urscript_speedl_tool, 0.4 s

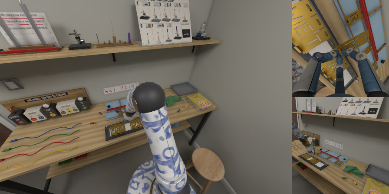R -141 641 534, -20 87 45, 64 -24 74, 5, tips 0 -9 145, 11 6 147, -10 3 145. Base. Camera 1577, 0 62 78, 100 0 0

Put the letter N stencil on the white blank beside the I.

speedl(in_tool([-0.198, 0.118, -0.060, 0.06, -0.25, 0.00]), a=5)
rq_move(255)
set_thumb([0.000, 0.000, 0.000])
set_index([0.000, 0.000, 0.000])
set_middle([0.001, 0.004, -0.001])
set_base([0.000, 0.000, 0.000])
